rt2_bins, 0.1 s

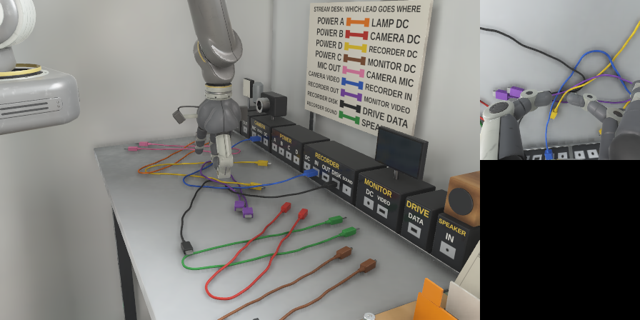R 453 -105 911, 1 1 -100, 46 89 2, 24, tips 0 -25 157, 30 125 156, 0 22 160, -30 120 161. Base. Camera -112 -824 1267, 62 71 -34, 75 -66 0

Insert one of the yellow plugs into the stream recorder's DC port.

0 128 128 133 128 128 128 214 128 128 128 128 128 128 128 128 128 128 128 128 128 128 128
